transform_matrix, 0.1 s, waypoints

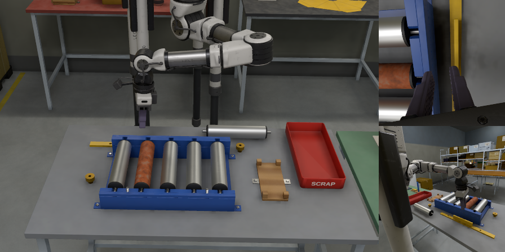R 513 -231 116, 6 -9 -99, -99 9 -7, 22. Base. Camera 1815 -417 989, -80 22 -56, 25 97 1
matrix: -0.095 -0.993 0.064 0.513 -0.992 0.090 -0.087 -0.231 0.081 -0.072 -0.994 0.116; gripper: 0.022
base: 0.000 0.000 0.000

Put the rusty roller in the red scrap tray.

matrix: 0.125 -0.977 0.174 0.543 -0.968 -0.159 -0.194 -0.236 0.218 -0.144 -0.965 0.124; gripper: 0.039
base: 0.000 0.000 -0.001
